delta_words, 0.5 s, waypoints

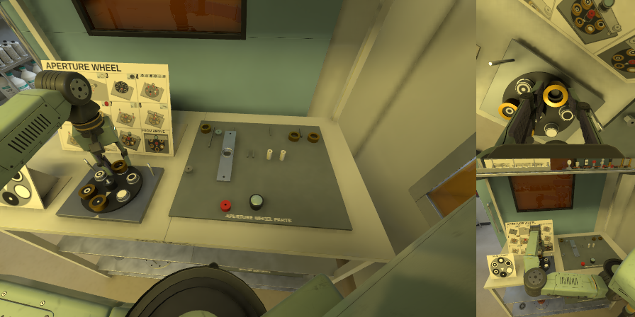R -370 448 388, 0 100 0, 87 0 48, 41. Base. Camera 1310, 0 74 67, 100 0 0

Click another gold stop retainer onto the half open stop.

R down 21 tipaway 0 close 10 B500500500
